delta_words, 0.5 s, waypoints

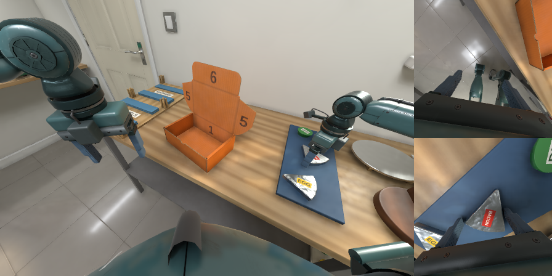R 383 388 324, 2 100 -1, 81 -1 58, 90. L -204 244 212, 2 100 1, 99 -2 15, 90. Base. Camera 416, 0 67 74, 100 0 0

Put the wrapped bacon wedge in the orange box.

R up 1 cw 1 close 5 L right 0 B500500500
